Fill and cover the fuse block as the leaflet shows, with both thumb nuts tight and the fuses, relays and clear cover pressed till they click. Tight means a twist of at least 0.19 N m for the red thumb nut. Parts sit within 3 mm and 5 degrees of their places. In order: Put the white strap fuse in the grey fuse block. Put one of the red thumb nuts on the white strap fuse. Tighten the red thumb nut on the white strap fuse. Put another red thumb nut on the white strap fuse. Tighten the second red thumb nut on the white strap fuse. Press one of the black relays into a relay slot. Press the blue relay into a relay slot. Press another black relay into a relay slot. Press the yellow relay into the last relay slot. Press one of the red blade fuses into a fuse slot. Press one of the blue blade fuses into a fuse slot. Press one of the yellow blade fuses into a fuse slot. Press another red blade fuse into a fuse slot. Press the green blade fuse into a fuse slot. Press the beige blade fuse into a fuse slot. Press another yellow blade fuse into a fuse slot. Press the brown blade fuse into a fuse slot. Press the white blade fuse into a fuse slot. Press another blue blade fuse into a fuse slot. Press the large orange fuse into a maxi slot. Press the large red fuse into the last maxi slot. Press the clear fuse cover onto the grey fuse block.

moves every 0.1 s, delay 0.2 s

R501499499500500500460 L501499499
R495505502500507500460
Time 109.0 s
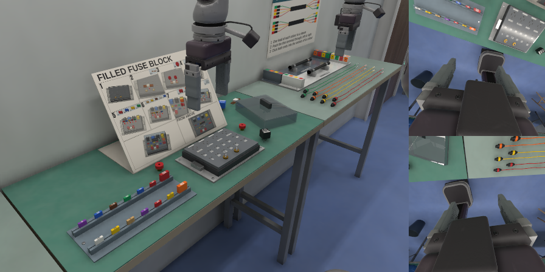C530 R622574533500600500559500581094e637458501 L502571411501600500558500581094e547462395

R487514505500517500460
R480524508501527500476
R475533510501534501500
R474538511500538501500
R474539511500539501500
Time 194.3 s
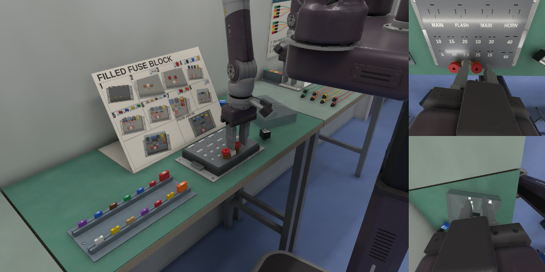C530 R582608545500600500573500431026e584481539 L524625453500600499574500567037e519498462

L501499499501446500500e499500502
L500499499501446500500
L500500499500447499500
L500500499500447499500
L500499499500447500500
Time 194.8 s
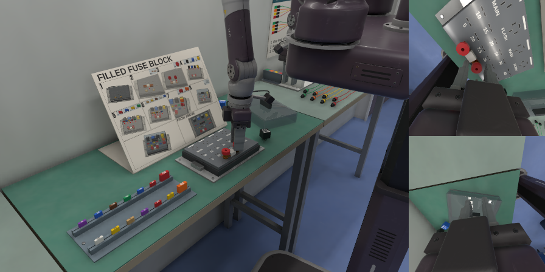C530 R582608545500600500573500431026e584481539 L524625453500600500480500598037e519498462

L500499498501447500500
L501499498501447500500
L501499499500447500500
L500500499500447500500
L500500499500461500500
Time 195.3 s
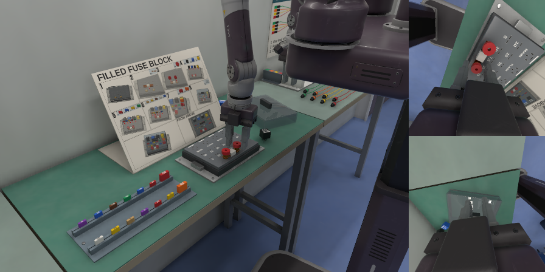C530 R582608545500600500573500431026e584481539 L524625453500600500410500544037e519498462

L500499499500483500500
L500499499
L501499499501500500463
hold
hold
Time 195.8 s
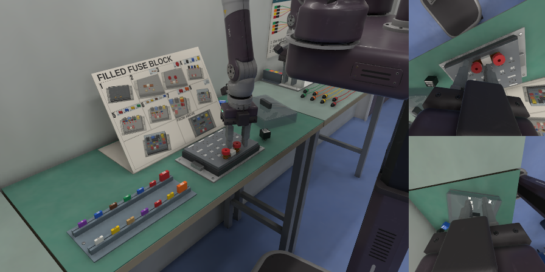C530 R582608545500600500573500431026e584481539 L524625453500600500402500479037e519498462

hold
hold
L500500499500514500500
L500500499500537500500
L500500498500550500500
L500500498500553500500
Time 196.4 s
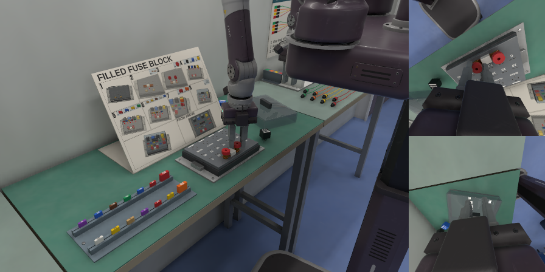C530 R582608545500600500573500431026e584481539 L524625453500600501400500495023e519498462

L500500499500553501500
L500500499500553501500
L500500499500553501500
L500500499500553501500
L500500499500553500500
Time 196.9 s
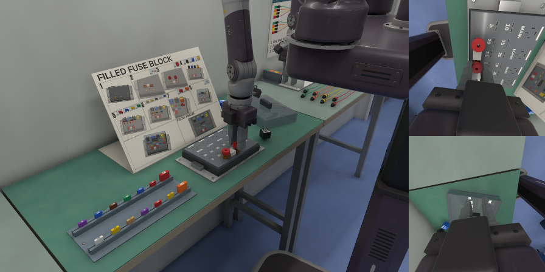C530 R582608545500600500573500431026e584481539 L524625453501600500436500577023e519498462

L499500499500553500500
L499500499500554500500
L499500499500554501500
L499500499500553501500
L499500499500553500500
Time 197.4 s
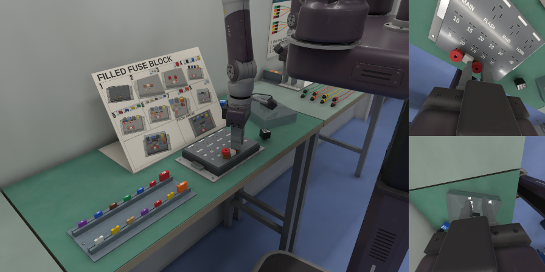C530 R582608545500600500573500431026e584482539 L524625453501600499542500591023e519498461

L500500500500554500500
L500500500500554501500
L500500500501554501500
L500500500501553500500
L500500500500553501500
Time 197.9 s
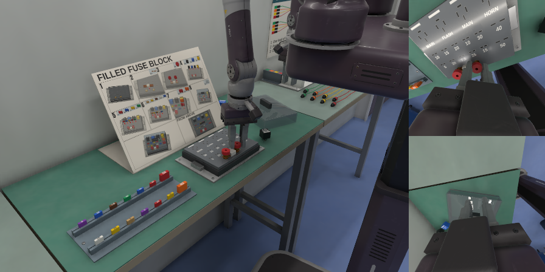C530 R582608545500600500573500431026e584481539 L524625453500600499599500511023e520498461

L500500500500553501500
L500500500501554500500
L500500500501553500500
L500500500500554500500
L501500500500554501500
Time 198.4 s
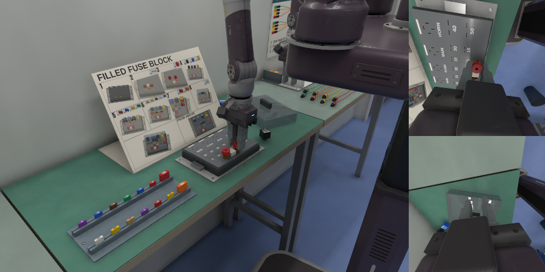C530 R582608545500600500573500431026e584482539 L524625453500600499569500428023e520498461

L501500499501553501500
L501500499501554500500
L501500499500554500500
L501500499500553500500
L501500499500538500500
